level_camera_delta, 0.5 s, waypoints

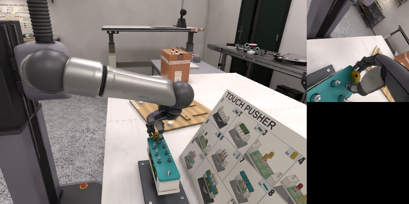R 13 355 543, 0 100 0, -48 0 88, 32, tips 13 17 104, 20 61 105, 5 62 106, -8 34 55. Base. Camera 1220, 1 39 92, 100 -2 0

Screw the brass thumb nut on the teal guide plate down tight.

R501500502500394500501t500500500i500500500m500500500r500500500 B500500500
